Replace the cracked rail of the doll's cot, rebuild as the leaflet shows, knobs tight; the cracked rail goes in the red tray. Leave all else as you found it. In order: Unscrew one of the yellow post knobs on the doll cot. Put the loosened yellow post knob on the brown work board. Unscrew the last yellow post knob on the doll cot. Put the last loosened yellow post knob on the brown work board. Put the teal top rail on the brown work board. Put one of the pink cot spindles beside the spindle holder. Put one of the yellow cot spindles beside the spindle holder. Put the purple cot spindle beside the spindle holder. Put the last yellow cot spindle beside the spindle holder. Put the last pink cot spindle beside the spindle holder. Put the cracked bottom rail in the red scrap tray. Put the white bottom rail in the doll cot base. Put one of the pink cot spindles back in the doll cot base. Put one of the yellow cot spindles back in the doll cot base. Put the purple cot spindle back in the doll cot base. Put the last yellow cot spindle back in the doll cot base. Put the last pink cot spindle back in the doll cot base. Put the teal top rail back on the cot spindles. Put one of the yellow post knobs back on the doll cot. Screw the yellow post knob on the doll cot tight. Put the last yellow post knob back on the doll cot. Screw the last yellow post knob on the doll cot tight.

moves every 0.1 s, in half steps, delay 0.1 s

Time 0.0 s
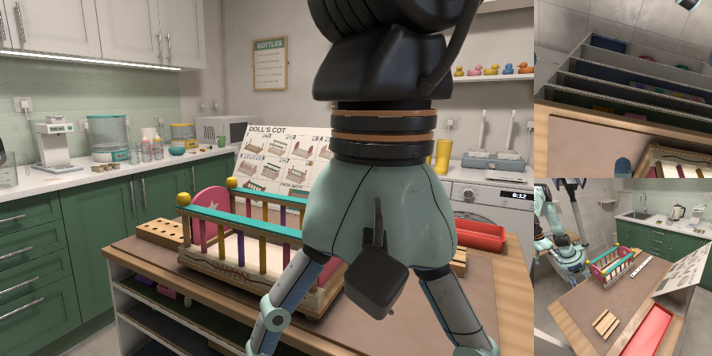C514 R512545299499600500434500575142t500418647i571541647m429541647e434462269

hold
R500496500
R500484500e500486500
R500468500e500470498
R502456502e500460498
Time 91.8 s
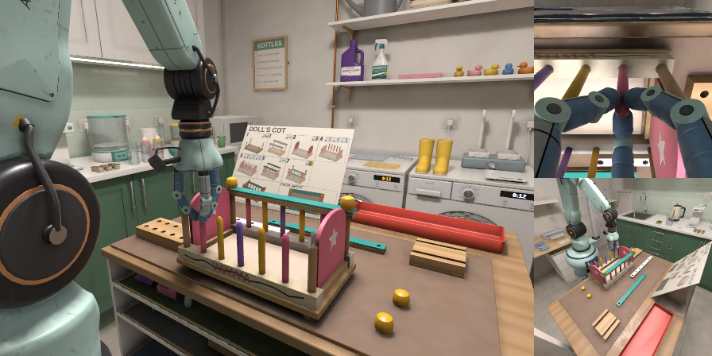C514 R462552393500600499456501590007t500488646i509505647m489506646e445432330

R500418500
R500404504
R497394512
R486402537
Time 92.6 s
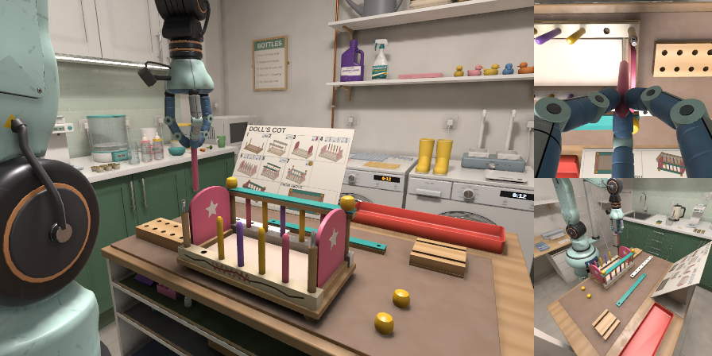C514 R457518405501600499456501590007t500488646i509505647m489506646e443431323

R425554564
R421566560
R419568557
R419568557
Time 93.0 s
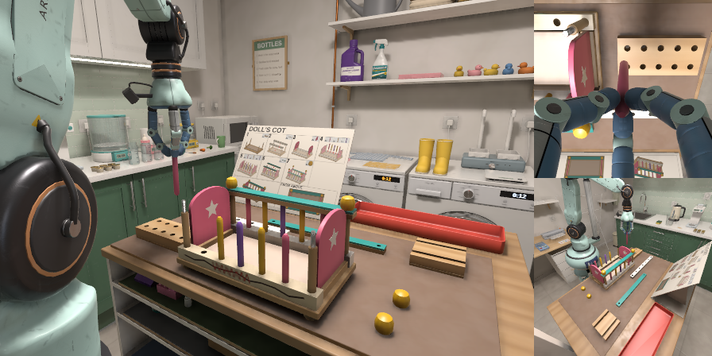C514 R441527420500600499455502589007t500488646i509505647m489506646e442434340

R421568556
R423568556
R425566556
R437554545
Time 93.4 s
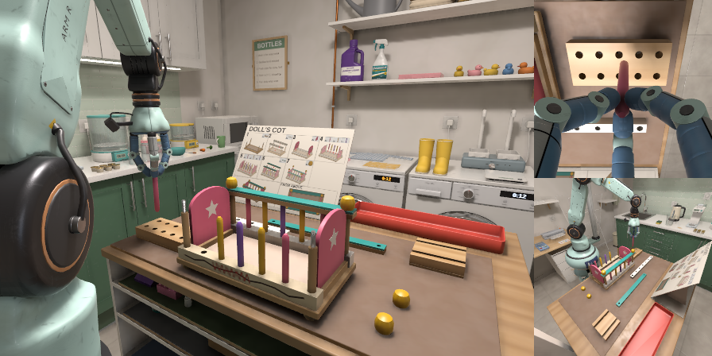C514 R425541432501600498455502589007t500488646i509505647m489506646e437441356

R454542533
R474524517
hold
hold
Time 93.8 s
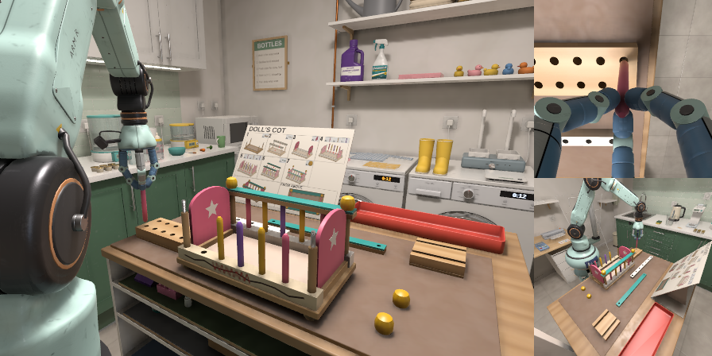C514 R415549439500600499455501589007t500488646i509505647m489506646e432447366

hold
R500512500502500498500
R500522500
R500526498500500498500
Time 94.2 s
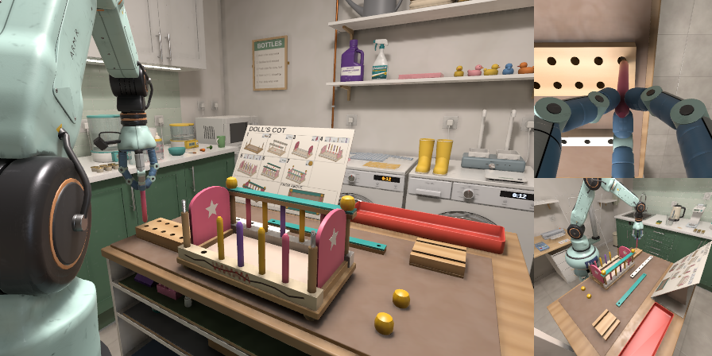C514 R415550440501600500455500590007t500488646i509505647m489506646e432447366

R500528500
R500530500m508494495
R500528500
R500518500
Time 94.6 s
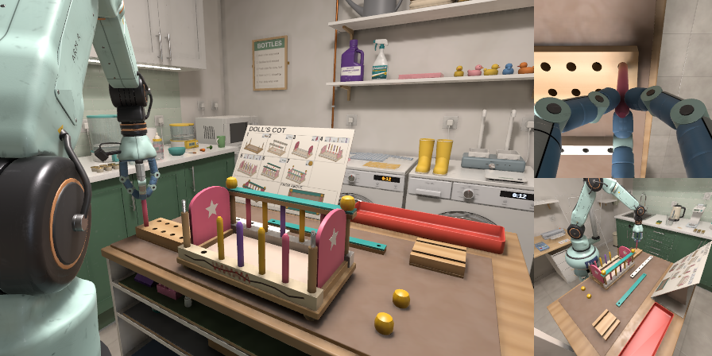C514 R415556439502600500455501590007t500488646i509505647m489506646e431449368

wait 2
Rt500504498i494498497m506496497
Rt500501499i498499499m502499499
Rt500499500i501501500m499501500
Rt500497500i503502500m497502500
Rt500495500i504502500m496502500
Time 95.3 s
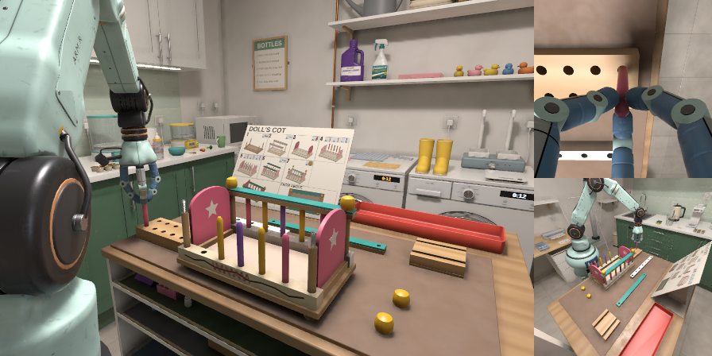C514 R415559439502600500455501590010t500487646i510506647m488507647e431449369

hold
Ri504502500
hold
R502494500
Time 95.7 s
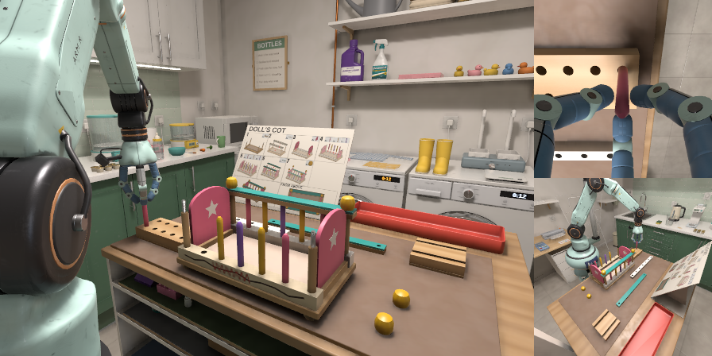C514 R415559439502600500455501590019t500482646i514508647m484509646e431449369

R502468498i501501500
R509444493t500498500i502501500m499501500
R534442468
R563454441m499501500
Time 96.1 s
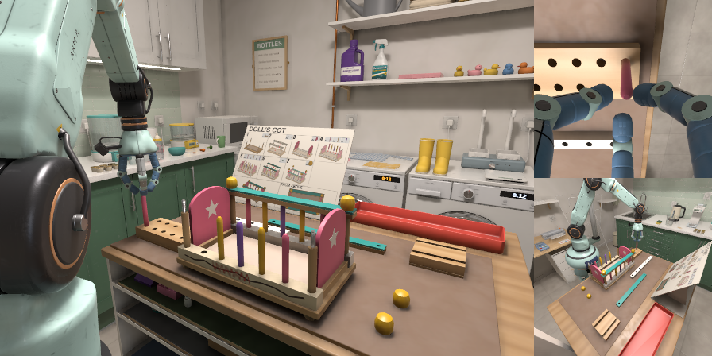C514 R416551438501600500455500590021t500481646i516509647m484509647e432447366

R580466428
R585474425
R585476423498500500500
R585476423
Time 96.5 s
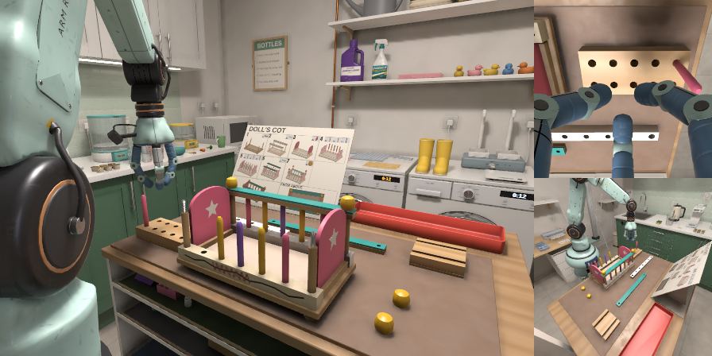C514 R433544422501600501455500590023t500480646i517510647m483510647e439438350

R585478423498500500500
R585480423
R585488423
R587500423
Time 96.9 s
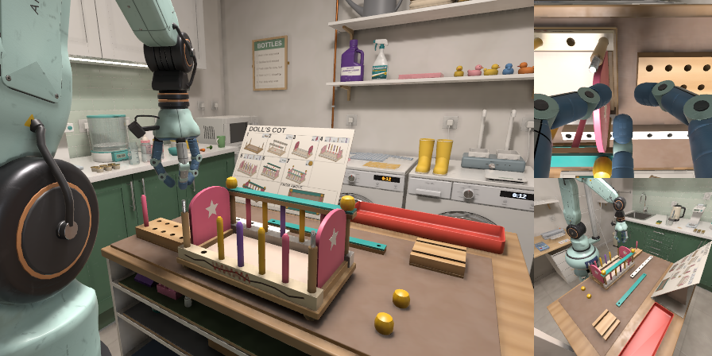C514 R451539406500600501455499589023t500480646i517510647m483510647e444433333

R587514423
R581522426498500500500
R562528445
R542530462
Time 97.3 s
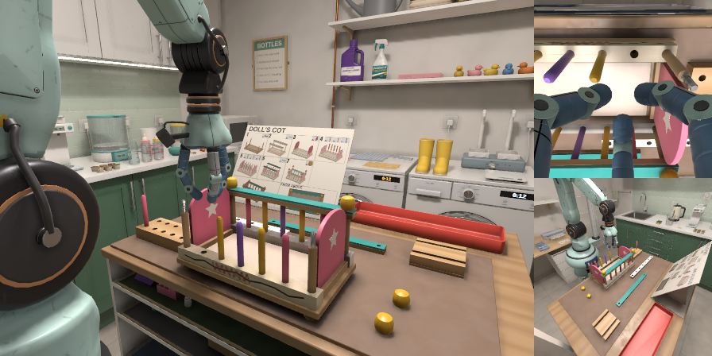C514 R468542390499600500455499590023t500480646i517510647m483510647e444431323

R520520482
hold
hold
hold
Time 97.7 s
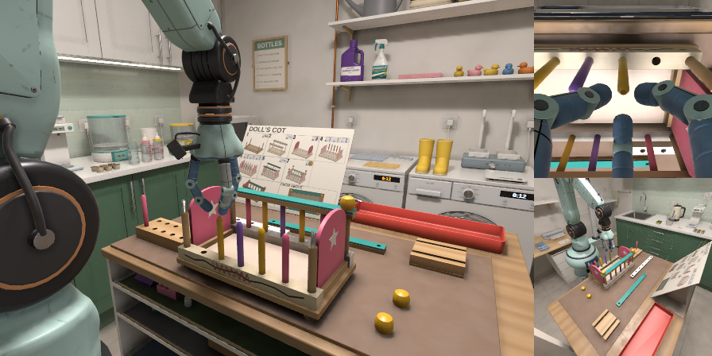C514 R472546386499600500455500589023t500480646i517510647m483510647e444431323

R500516500t500504500i495498500m504498500
R500532502
R500538502t500504500i495498500m504498500
R500532500t500504500i495497500m504497500
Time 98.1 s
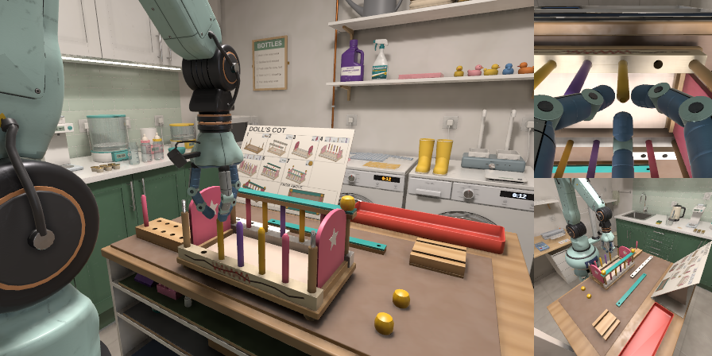C514 R472550387499600500455500589016t500484646i514508647m486508647e445432326

R500518500t500504500i496497500m504497500
Rt500504500i495497500m505497500
Rt500501500i498499499m502500499
Rt500503498i494497497m505497497
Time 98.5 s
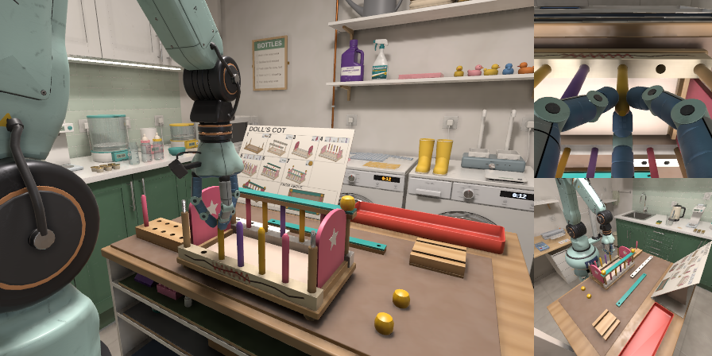C514 R472553387500600500455500590009t500487647i510506648m489506648e446432329

R500498500t500506496i491495494m509495494
R500478498
R498452498
R498422502m508496496
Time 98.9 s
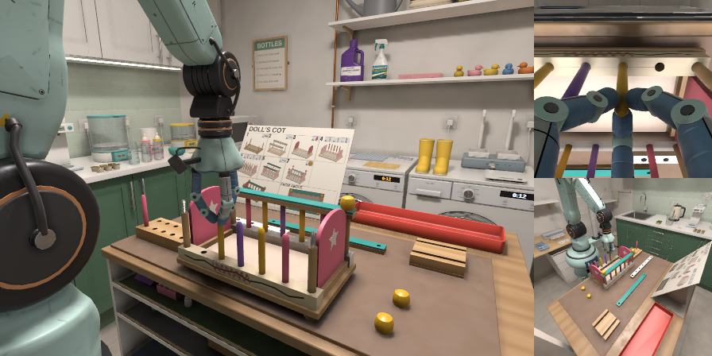C514 R472550387500600500455500590007t500487646i509506646m490505646e446432327

R493404509
R476404536
R457414564
R447420579
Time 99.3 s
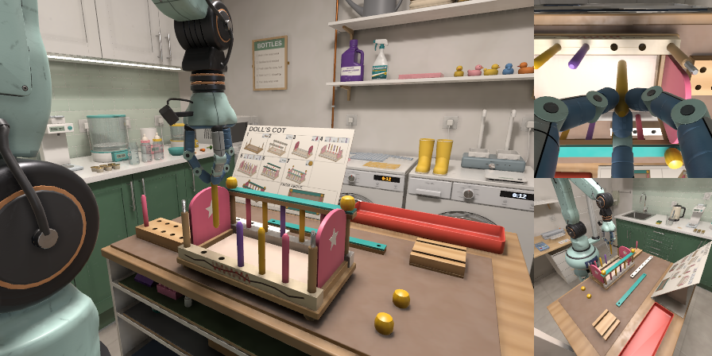C514 R468530391500600500455500590007t500487646i509506646m490505646e442431318

R441428580
R431456581
R423490582500500502500
R421534574
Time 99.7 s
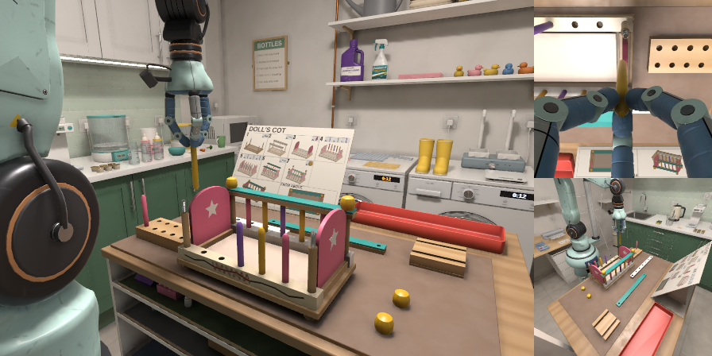C514 R455518408501600499455501590007t500487646i509506646m490505646e443431325

R420568566
R421582560
R421584558
R423582558
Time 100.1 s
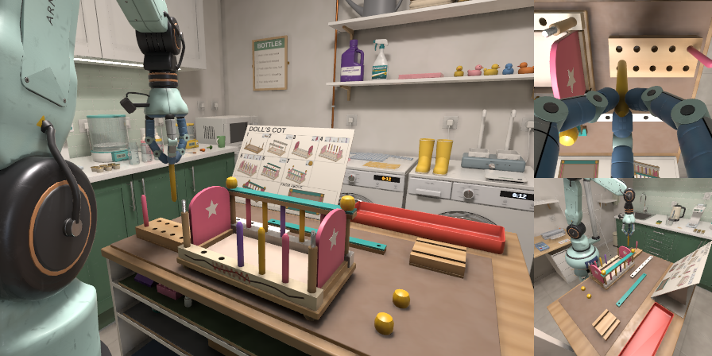C514 R439531422501600499456502590007t500487646i509506646m490505646e442435341

R425580556
R437568545
R452554533
R474530519i493495496m507496496
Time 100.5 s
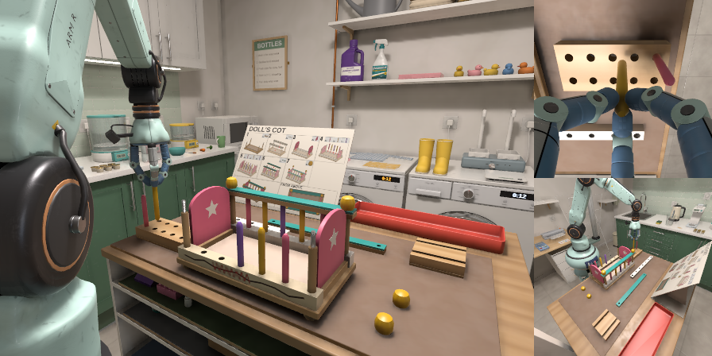C514 R424547433501600499456501590007t500487646i509506646m490505646e437442358

R489510507500500500500
R498500500
hold
R500502500
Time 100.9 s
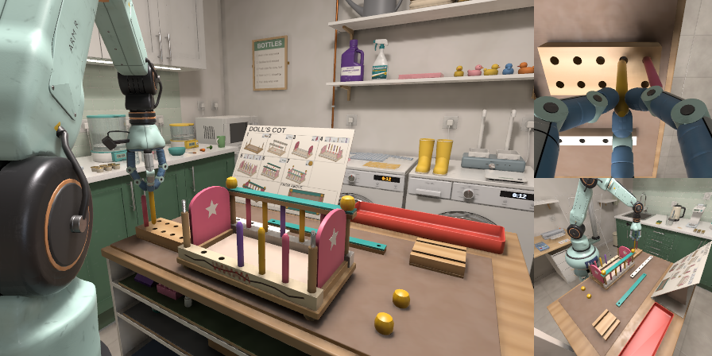C514 R422549435501600499456502590007t500487646i509505646m489505646e435444362

R500512500504500500500
R498522500
R498526500502500500500
R500530500
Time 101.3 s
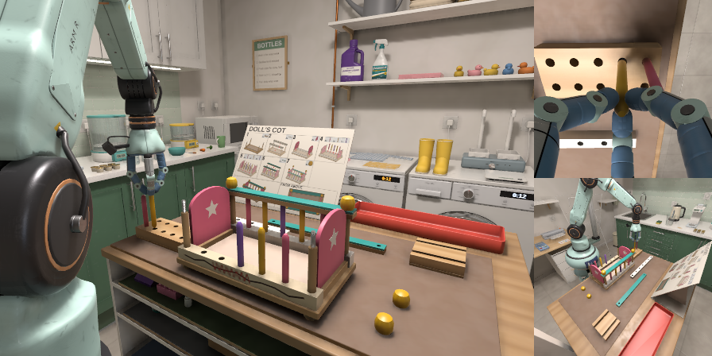C514 R422552435500600500456500590007t500487646i509505646m489505646e435444362

R500532500
R500530500
R500518500
hold
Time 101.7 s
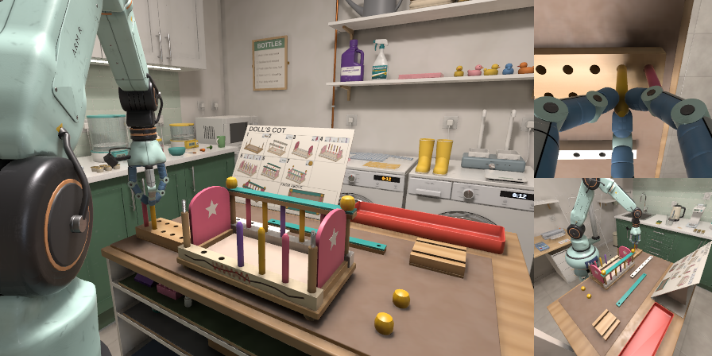C514 R422558435500600501456500590007t500487646i509505646m489505646e435446365

hold
Rt500504498i495496497m505497497
Rt500501499i498499499m502499499
Rt500499500i501501500m499501500
Rt500497500i503502500m497502500
Rt500495500i504502500m496503500
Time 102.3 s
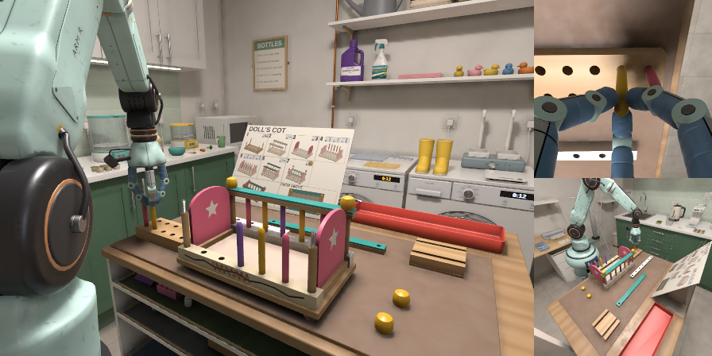C514 R422559435500600501456500590010t500486646i510506647m489506646e435446365

Rt500495500i506503500m495503500
hold
hold
R500494500
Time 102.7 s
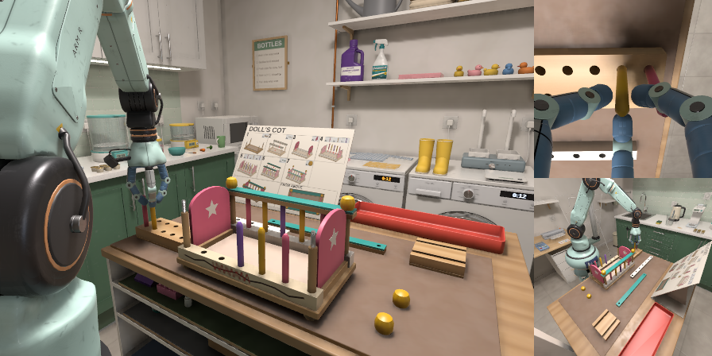C514 R422559435500600501456500590021t500481646i515509646m484509646e435446365

R502468498
R509440491t500499501i501501500m500501500
R538438466
R567452441
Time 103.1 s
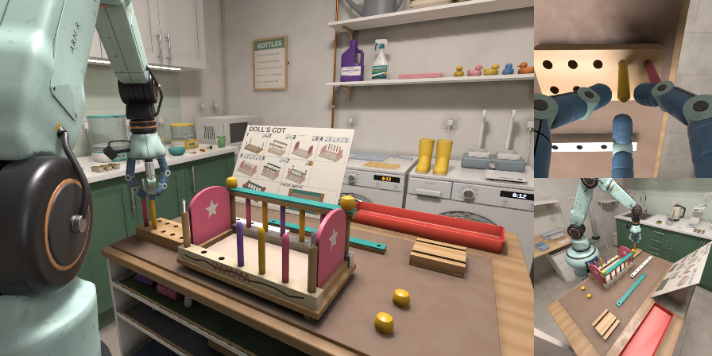C514 R423552434500600501456499590023t500480646i517509647m483509646e436444361

R583462427
R587468421498500500500
R589470421
R587472421
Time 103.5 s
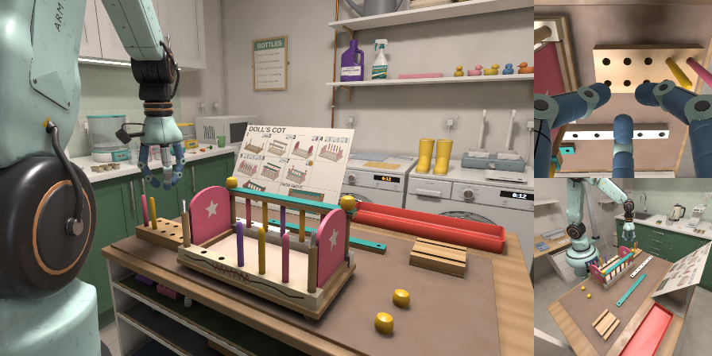C514 R439543419500600501456499590024t500480647i518510647m483510646e442436345

R589480419
R589490419
R591504420
R591514420496500498500
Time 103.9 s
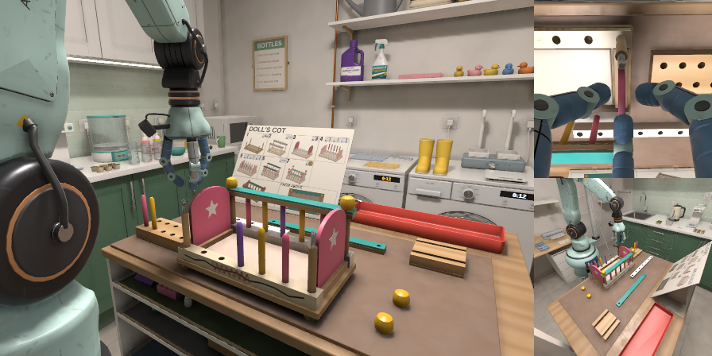C514 R457539402499600501456499590024t500480647i518510647m483510646e444432329

R589520419
R587522423
R569524439
R545524459
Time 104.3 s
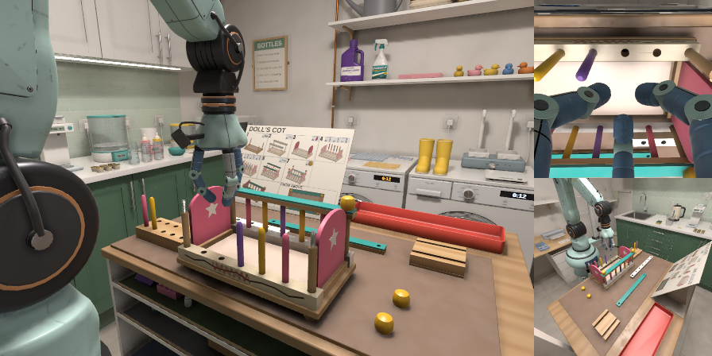C514 R476542385499600500456499590024t500480647i518510647m483510646e443431322

R523518478
hold
R502502500498500500500
R500500500
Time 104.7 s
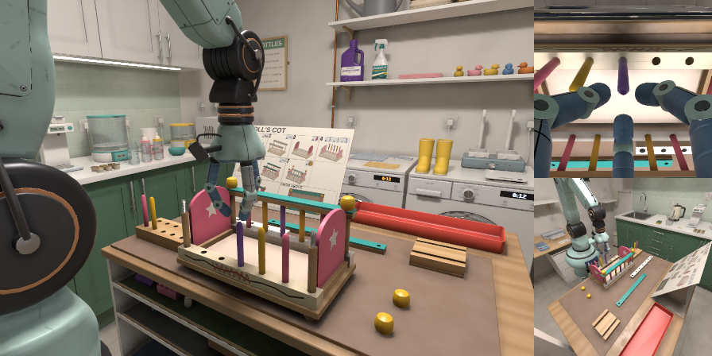C514 R482546380499600500456500590024t500480647i518510647m483510646e444431322

hold
R500502500t500506500i496497500m504497500
R500516500
R500532502t500506500i496497500
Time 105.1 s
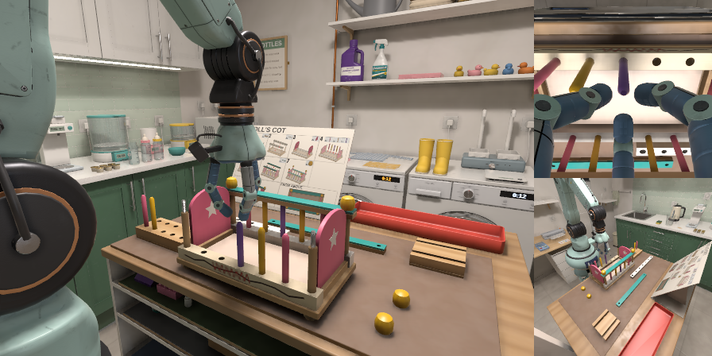C514 R482546380499600499456500590020t500483647i516509647m485509647e444431323

R500536502t500506500i495498500m504498500
R500532502t500506500i495498500m504498500
R500518500t500506500i495498500m504498500
Rt500502499i498499499m502499499
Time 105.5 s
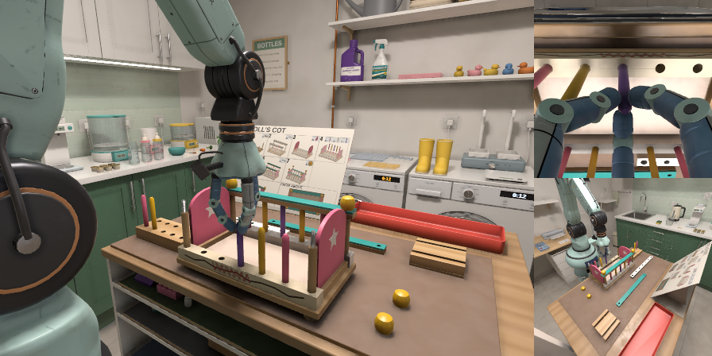C514 R482553380499600499456500590009t500489647i512507647m488507647e447432327

Rt500504497i493496496m507496496
Rt500506496i490494494m510495494
R500498500m509495495
R498480500i491496495
